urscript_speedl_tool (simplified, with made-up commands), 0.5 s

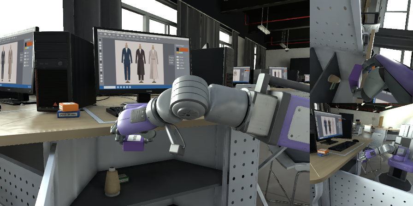R -54 156 574, -3 58 81, -100 -6 0, 46, tips 15 15 122, 24 76 123, 6 76 123, -8 29 65, -17 31 56. Camera 498, 0 11 99, 100 -1 0

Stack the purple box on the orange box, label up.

speedl(in_tool([-0.164, 0.130, -0.046, -0.22, -0.01, -0.13]), a=5)
rq_move(170)
set_thumb([0.000, 0.000, 0.000])
set_index([0.000, 0.000, 0.000])
set_middle([0.000, 0.000, 0.000])
set_ring([0.000, 0.000, 0.000])
set_little([0.000, 0.000, 0.000])
